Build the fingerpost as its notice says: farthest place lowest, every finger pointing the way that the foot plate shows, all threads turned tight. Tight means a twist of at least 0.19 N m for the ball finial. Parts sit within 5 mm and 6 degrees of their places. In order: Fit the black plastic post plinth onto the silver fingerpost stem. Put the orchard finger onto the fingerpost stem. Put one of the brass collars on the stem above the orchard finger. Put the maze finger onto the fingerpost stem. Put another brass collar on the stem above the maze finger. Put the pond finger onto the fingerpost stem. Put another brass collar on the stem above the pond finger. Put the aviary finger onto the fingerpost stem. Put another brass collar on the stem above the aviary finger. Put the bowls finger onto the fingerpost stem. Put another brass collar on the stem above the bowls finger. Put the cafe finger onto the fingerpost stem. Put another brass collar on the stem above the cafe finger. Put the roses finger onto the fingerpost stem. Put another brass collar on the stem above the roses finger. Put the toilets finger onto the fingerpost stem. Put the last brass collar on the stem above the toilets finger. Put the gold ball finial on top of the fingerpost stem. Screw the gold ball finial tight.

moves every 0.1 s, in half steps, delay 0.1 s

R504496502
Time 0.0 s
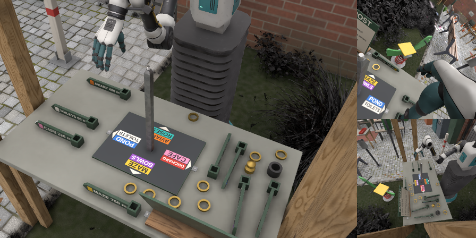C547 R451686492500600500458500409096t515488623i521606624m504606625r487607622l472604602e490701550

Rm500498500
Ri498500500m500481499r500489501l500498501
Ri496500500m500456485r500458494l502476507
Ri495500500m502445462r502437467l506446496
Rm502459456r503449447l507439468
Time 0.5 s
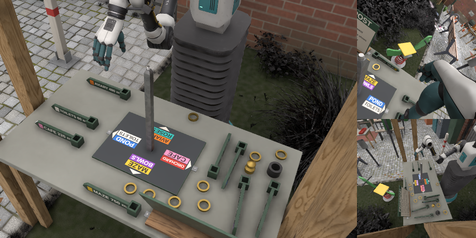C547 R452686492500600500458500409086t515488623i518605624m504572617r487577620l473589608e490701550

Ri498500500m502482469r502476457l505461455
Rl501488464
Rm500499494l500500486
Rt500501500i500499500m500500495r500501495l500501494
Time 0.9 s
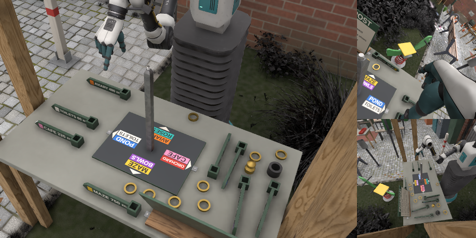C547 R451686492500600500458500409072t515488623i516605624m506544579r490539571l478538564e490701550

R497508505498504499500t500511501i500489501
R491524513497510496500t500514501i500488501
R481546524496520494500t500507502i500493502l501500499
R472562533494528490500t500517501i500483501m500500498r500500497l501501498
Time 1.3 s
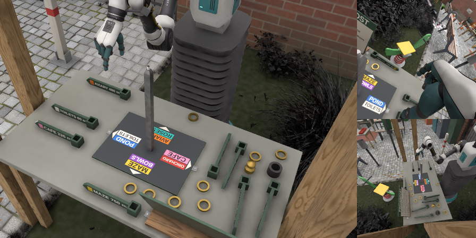C547 R449691495502600498451499413054t515500625i516594625m506544574r490540567l478539560e489706552

R464574540493532487500t500506500i500493500m501500500r500500499l500500499
R462578544493534487500t501518499i501483499m500500498r500501498l500500498
R463578547492536489500t502527496i502475496m500500497r500500497l500500497
R464578549489536490500t499495499i499506499m500500501r500500501l500500501
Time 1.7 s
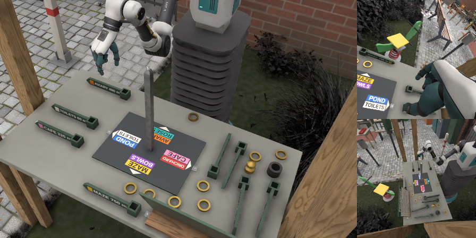C547 R442707503510599491432500426025t516519625i516573625m506544572r490540564l478539558e486720562

R463576551489536490500
R462572553488536492500r500500502l500500502
R462572555488536492500t500492500i500507500r500500501
R462572557487536494500
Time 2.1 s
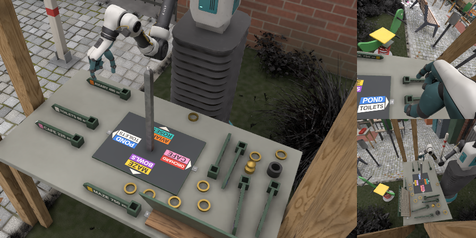C547 R435721512512598481417500444045t514506624i515588625m506544574r490540566l478539559e484731573

R463572560487536494500
R464572563485536495500
R464572563485536495500
R465572565485536495500
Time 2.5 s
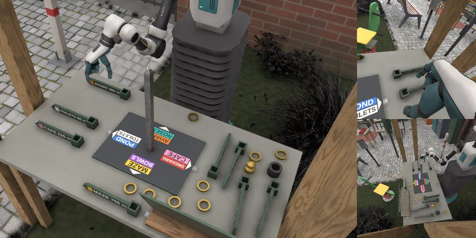C547 R426738525510594467405499469047t515504624i515589625m506544574r490540566l478539559e480745599

R467574571484536496500
R469570572483534498500
R472568573483534498500
R474564570483532498500
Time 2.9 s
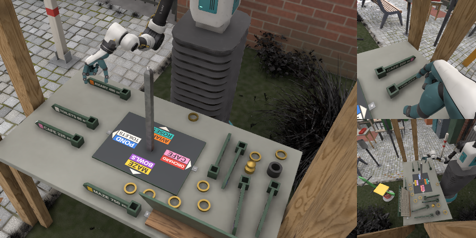C547 R419753539502589455400499493047t515504624i515589625m506544574r490540566l478539559e478749624

R479554559485528499500
R485542548487522500500
R492524530491514500500
hold
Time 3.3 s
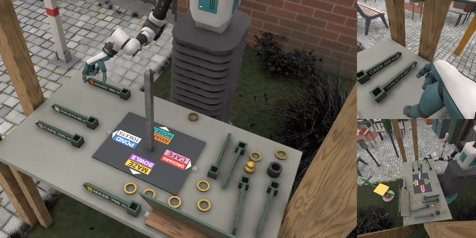C547 R415762549495585447400500509047t515504624i515589625m506544574r490540566l478539559e478748640

hold
hold
hold
hold
hold
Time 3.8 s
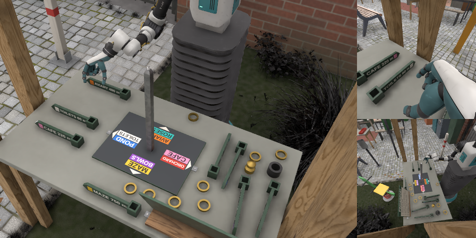C547 R415762549495585447400500509047t515504624i515589625m506544574r490540566l478539559e478748640

R503496499
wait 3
B499502503
B498508510
B496516521
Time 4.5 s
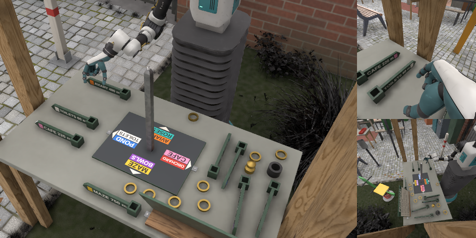C547 R416763547496585447400500508047t515504624i515589625m506544574r490540566l478539559e479748639

B493524532
B490531542
B487538550
B486543558
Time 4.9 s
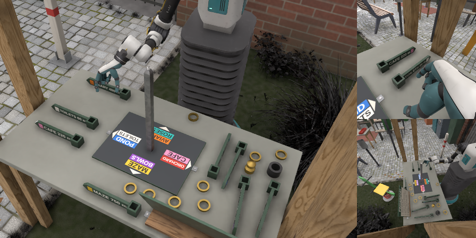C547 R439762530502585447400500496047t515504624i515589625m506544574r490540566l478539559e490748629

B484548565
B482552571
B480555575
B480557577
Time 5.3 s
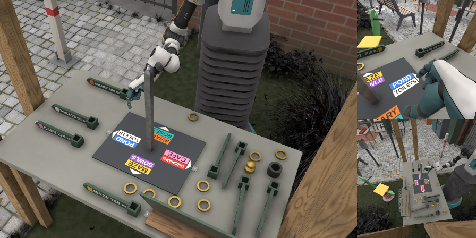C547 R481762507513585449403500475047t515504624i515589625m506544574r490540566l478539559e510748615

B479558579
B479558579
B480557577
B481555575
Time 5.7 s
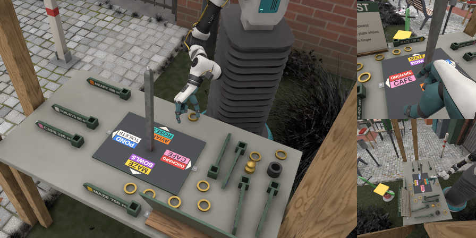C547 R534762493525585453411500454047t515504624i515589625m506544574r490540566l478539559e536748605

B482552570
B484547564
B486542557
B488536549
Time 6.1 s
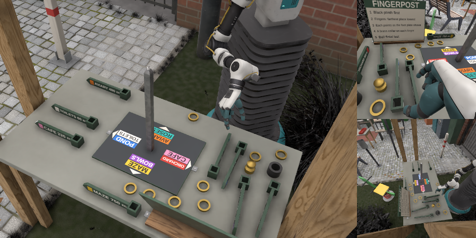C547 R579762491533585459422500437047t515504624i515589625m506544574r490540566l478539559e560748601

B491529539
B493522530
B496515520
B498507509
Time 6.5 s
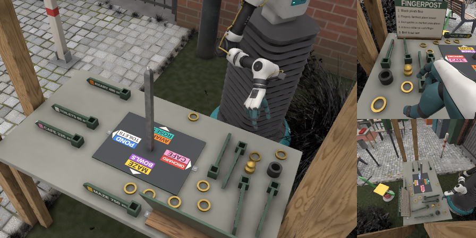C547 R601762494537585462429500430047t515504624i515589625m506544574r490540566l478539559e571747601

hold
hold
hold
hold
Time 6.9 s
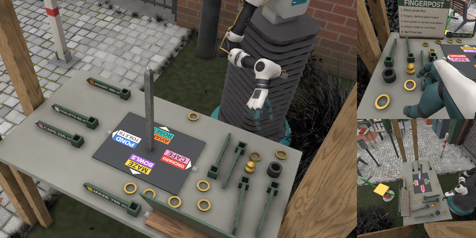C547 R600763493537585462429500430047t515504624i515589625m506544574r490540566l478539559e571747601

hold
R506506483498508499500
R509518460496516498500
R515532434496524496500
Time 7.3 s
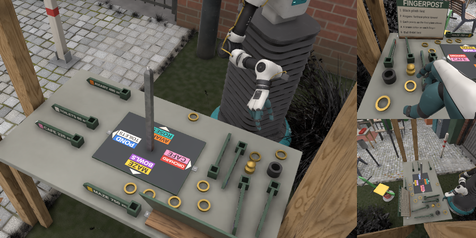C547 R601764490536584459425500434047t515504624i515589625m506544574r490540566l478539559e577749599

R521536421494530495500
R526540417491532496500
R527538419491532496500
R521530432493528496500
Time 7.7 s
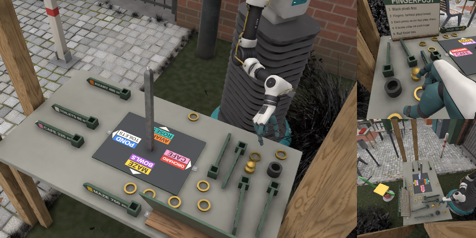C547 R606772473529581449413500451047t515504624i515589625m506544574r490540566l478539559e594749587

R514518449495522497500
R507508477496512500500
R503500495
hold
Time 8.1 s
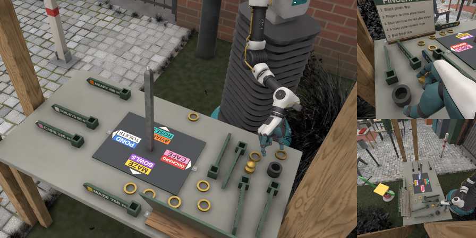C547 R607776466524579444408500460047t515504624i515589625m506544574r490540566l478539559e600748581

hold
hold
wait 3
R501494503
hold
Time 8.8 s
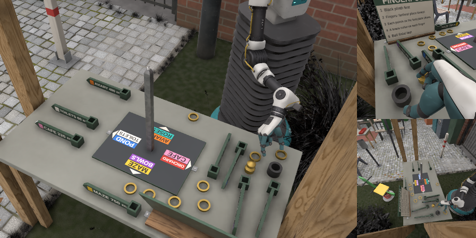C547 R607775466524579444408499460047t515504624i515589625m506544574r490540566l478539559e600748581

hold
hold
R504510493
R506526483
R508538475501500498500
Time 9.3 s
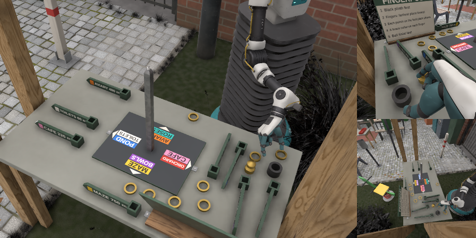C547 R608777465524579444408499460047t515504624i515589625m506544574r490540566l478539559e601747580

R510542471
R512540470
R513536473
R511528479
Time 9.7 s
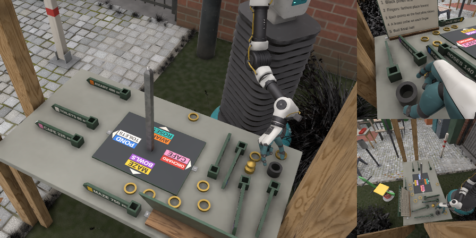C547 R610786459525579444408500460047t515504624i515589625m506544574r490540566l478539559e605744574

R508520484
R505510494
R503502499
hold
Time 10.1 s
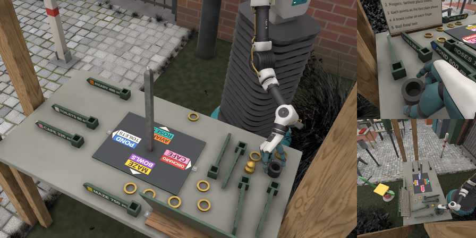C547 R611790455525579444408500460047t515504624i515589625m506544574r490540566l478539559e607742571

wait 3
Rt500504500i500495500
hold
Rt500504500i500495500
Rt500504500i500495500
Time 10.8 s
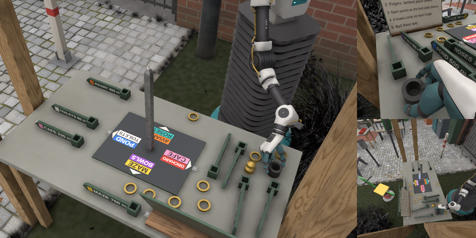C547 R611790455525579444408500460041t515508624i515584625m506544574r490540566l478539559e607742571

Rt500504500i500495500
Rt500504500i500495500
Rt500504500i500495500
Rt500503500i500495500
Rt500499500i500499500
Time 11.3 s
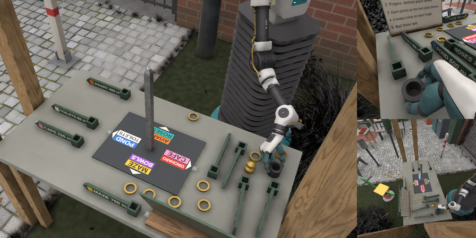C547 R611790455525579444408500460034t515512624i515579625m506544574r490540566l478539559e607742571

Rt500507499i500493499m500500499r500500499
Rt501515498i501486498m500500497r500500497l501501497
Rt501521497i502481496
Rm500500497r500500497
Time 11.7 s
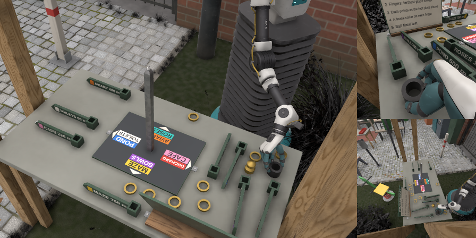C547 R611790455525579444408500460031t515514624i515576625m506544571r490540563l479540557e607742571

Rt501522497i502479496m500500497r500500497l501500498
Rm500500497l500500498
Rm500500497r500500497l500500498
Rt501521496m500500497r500500497l500500498
R501494503
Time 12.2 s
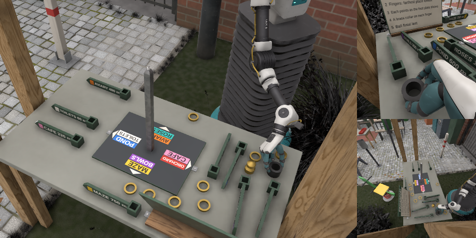C547 R611790455525579444408500460031t515514625i515576625m506544568r490540560l479540554e607742571

R501474503m500500497r500501498l500501498
R501450503
R503424504497500501500
R504408509m500501498r500501499l500501499
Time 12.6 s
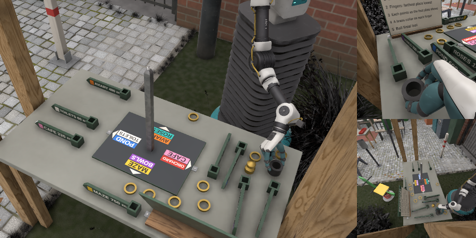C547 R611784455525579444408500460031t515514624i515577625m507544565r490541558l478541552e606743572

R507398513500498500500
R512392517500496500500
R513388520500494500500r500501499
R513388522500494500500
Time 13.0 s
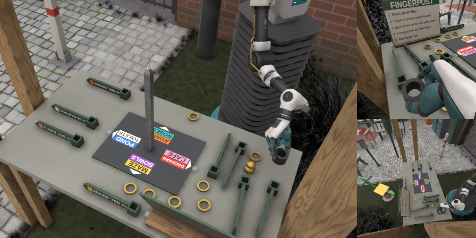C547 R613764458526579444409500458031t515514624i515577625m507545563r490541557l478542551e606743573

R513390522500494500500
R514392521500494500500
R513394520
R511402519500496500500
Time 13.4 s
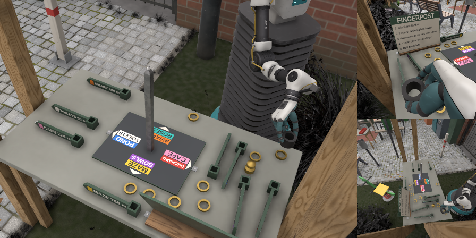C547 R615743462528579445411500455031t515514624i515577625m507545563r490542556l478542551e608741569

R510418516500496500500
R509438513
R505466507
hold
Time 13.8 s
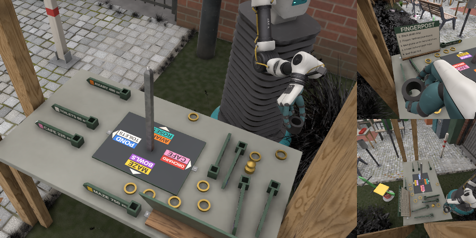C547 R617728465529579445412500453031t515514624i515577625m507545563r490542556l478542551e611739566

R501496503
Rt500521496r499501499
hold
B499497497
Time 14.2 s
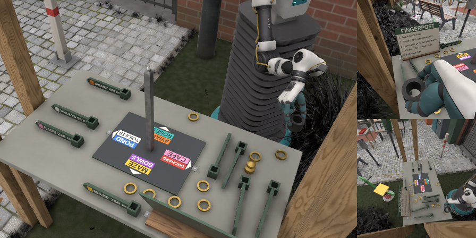C547 R617728465529579446412500453031t514514624i515577625m507545563r490543556l478542551e611739566

B498491488
B495482475
B492473462
B489465451
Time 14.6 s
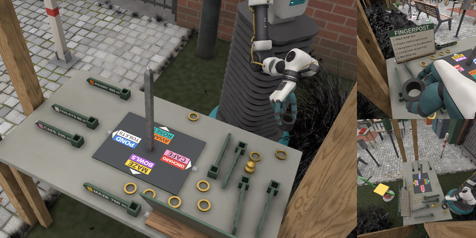C547 R599728465525579444409500459031t514514624i515577625m507545563r490543556l478542551e599739567

B487460445
B486458442
B486458441
B487460443
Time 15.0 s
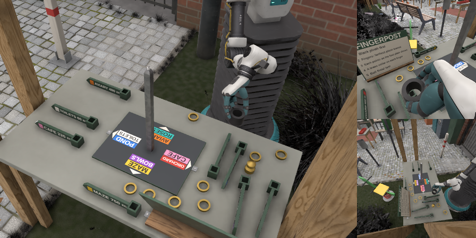C547 R551728473516579440403500475031t514514624i515577625m507545563r490543556l478542551e569739573

B489465450
B492472461
B494480472
B497490486
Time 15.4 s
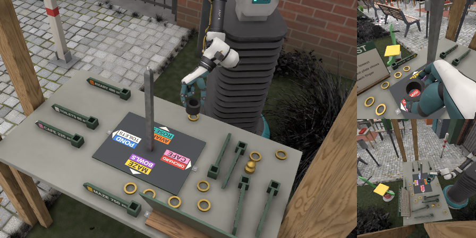C547 R518728484508579439401500487031t514514624i515577625m507545563r490543556l478542551e550739581

hold
hold
hold
hold
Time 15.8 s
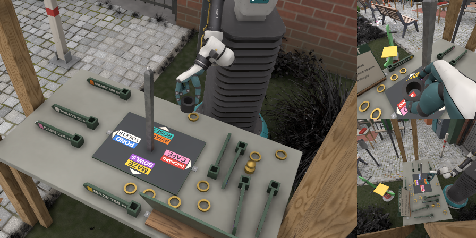C547 R518727484507579439401500488031t514514624i515577625m507545563r490543556l478542551e549738581

hold
hold
hold
hold
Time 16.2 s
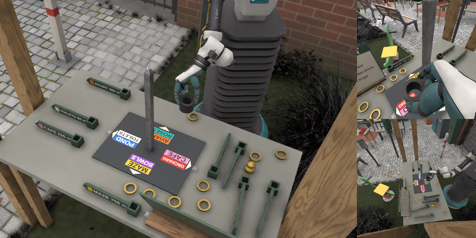C547 R517728485508579439401500488031t514514624i515577625m507545563r490543556l478542551e548739581

hold
hold
R501492503
R499474502502492501500
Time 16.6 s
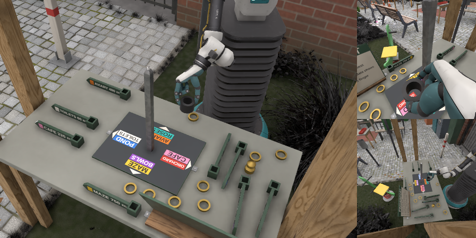C547 R517728485508579439401500488031t514514624i515577625m507545563r490543556l478542551e548738581

R497452501504484502500
R493422501505476503500
R489402499508472502500
R484386496508468502500
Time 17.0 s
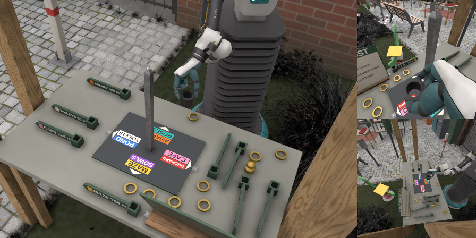C547 R516714484515581443404500473031t514514624i515577625m507545563r490543556l478542551e541733575

R480384495508468502500
R472380493504468500500
R464382491503470499500
R453388492500472496500
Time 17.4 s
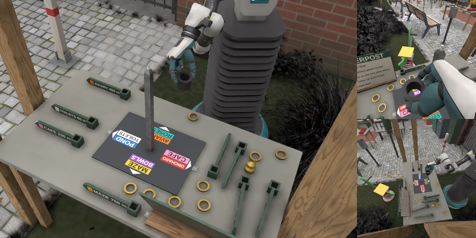C547 R511695483526583451411501455031t514514624i515577625m507545563r490543556l478542551e532721567

R444392496498472495500
R432400502498470495500
R423410506497470496500
R412430505493476496500
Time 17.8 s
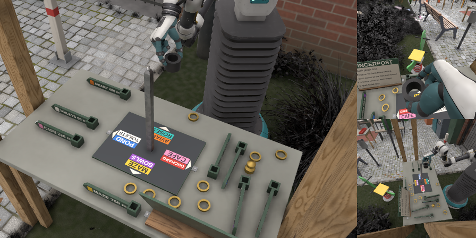C547 R497672482539582458424504436031t514514624i515577625m507545563r490543556l478542551e512698563

R409450499490484497500
R428486493491494500500
R452510489493500501500
R478514491
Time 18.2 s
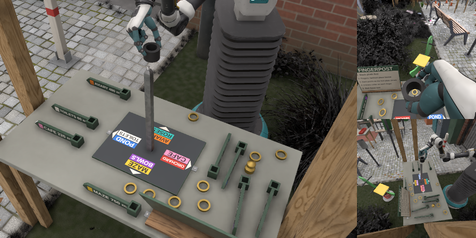C547 R482668481543579457428501430031t514514624i515577625m507545563r490543556l478542551e503691567

R495502497
hold
hold
hold
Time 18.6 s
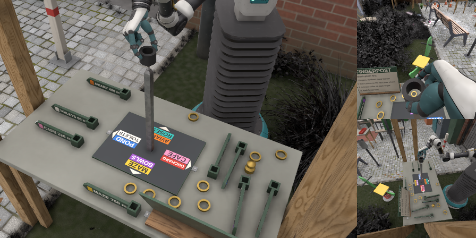C547 R481669480543579456428500431031t514514624i515577625m507545563r490543556l478542551e503692567

hold
R502514501498502499500
R504532502499502497500
R504542502
R503540504
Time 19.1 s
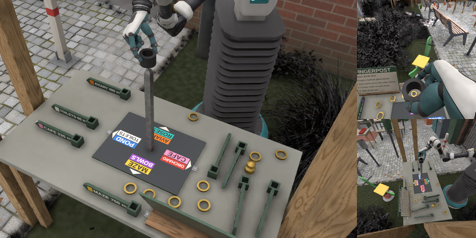C547 R481674480543578455427501431031t514514624i515577625m507545563r490543556l478542551e501696571

R503542504
R503542504
R504542502
R504544502
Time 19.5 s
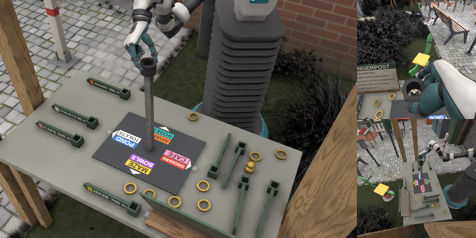C547 R481683480543578455427501431031t514514624i515577625m507545563r490543556l478542551e498701576

R504558502
R501574503
R501590503
R503600504
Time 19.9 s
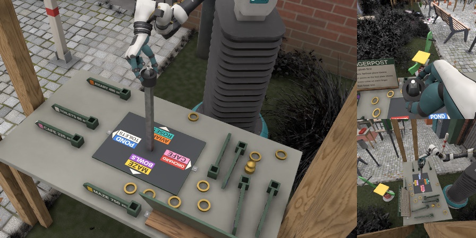C547 R481694480543578455427501431031t514514624i515577625m507545563r490543556l478542551e496706582

R503606504
R503608504
R502606501
R502608501
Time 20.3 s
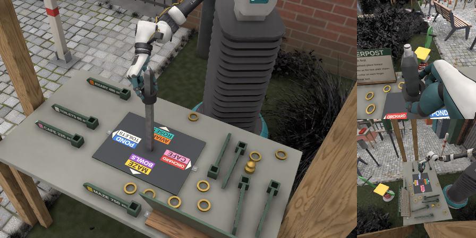C547 R481719480543578455427501431031t514514624i515577625m507545563r490543556l478542551e496716592

R504608502
R503606504
R503606504
R501606503
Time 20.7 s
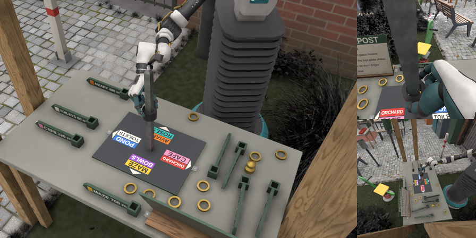C547 R481739480543578455428501431031t514514624i515577625m507545563r490543556l478542551e499722595

R501608503
R502606501
R502606501
R502604501
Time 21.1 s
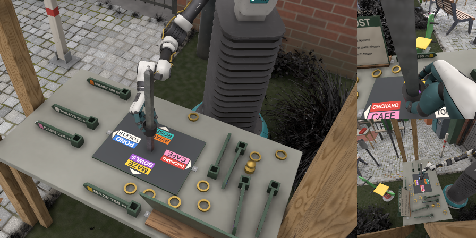C547 R481765480544578456428501431031t514514624i515577625m507545563r490543556l478542551e508730595

R503594504
R503582504
R501562503
R501542503
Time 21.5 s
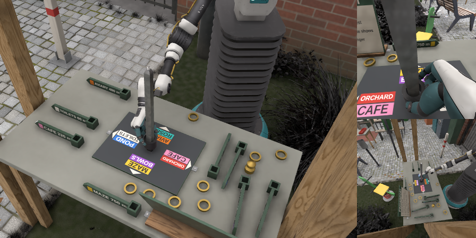C547 R481784480544578455428501431031t514514624i515577625m507545563r490543556l478542551e513731590

R504520502
hold
R503498504
hold
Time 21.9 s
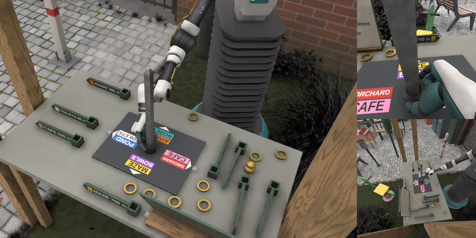C547 R481788480543578455427501431031t514514624i515577625m507545563r490543556l478542551e515731588

hold
R501496503t501511499i501489499
Rt499500500i500499500
R500494504t500498500i500502500
R499490506t500496500i500504500
R492476512t500491500i500511500m500499503r500499502l500499501
R487458518t500490500i500512500m500499506r501497503l501498505
